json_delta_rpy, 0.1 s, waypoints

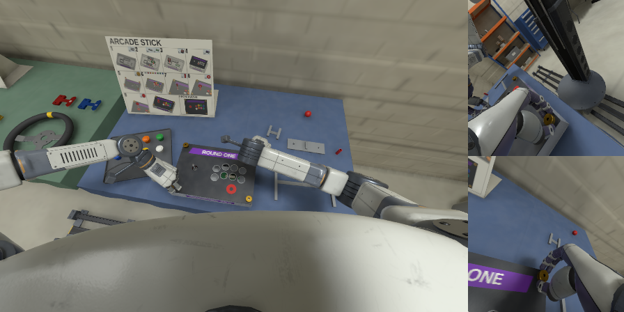R 468 -106 80, 0 0 -100, 86 -50 0, 19, tips 16 30 124, 24 64 125, 7 65 125, -10 43 56, -22 42 51. L 338 235 79, 0 0 -100, 55 83 0, 18, tips 15 -31 125, 25 -64 126, 6 -64 126, -10 -43 56, -22 -42 51. Base. Head -3 62. Camera 115 -3 728, 47 -2 -88, -5 -100 0

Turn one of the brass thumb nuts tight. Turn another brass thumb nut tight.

{"right": {"position": {"x": -1.3, "y": -1.3, "z": -0.3}, "rotation": {"roll": -0.3, "pitch": 0.1, "yaw": 25.2}, "grip": 0.26, "thumb": {"thumb_x": 0.1, "thumb_y": -2.4, "thumb_z": -0.3}, "index": {"index_x": -0.1, "index_y": 3.8, "index_z": -0.1}, "middle": {"middle_x": 0.0, "middle_y": 2.3, "middle_z": -0.1}, "ring": {"ring_x": -0.2, "ring_y": 0.3, "ring_z": -0.2}, "little": {"little_x": 0.9, "little_y": -1.3, "little_z": 1.1}}, "left": {"position": {"x": 1.2, "y": 0.1, "z": -0.1}, "rotation": {"roll": 0.0, "pitch": 0.0, "yaw": 24.5}, "grip": 0.28, "thumb": {"thumb_x": 0.0, "thumb_y": 3.9, "thumb_z": -0.1}, "index": {"index_x": -0.5, "index_y": -4.1, "index_z": -0.1}, "middle": {"middle_x": 0.0, "middle_y": -3.6, "middle_z": 0.0}, "ring": {"ring_x": -0.3, "ring_y": 0.6, "ring_z": 0.1}, "little": {"little_x": 0.4, "little_y": 0.0, "little_z": 0.0}}, "base": {"forward": 0.2, "left": 0.2, "turn_left": 0.0}, "head": {"pan": -0.3, "tilt": -0.1}}
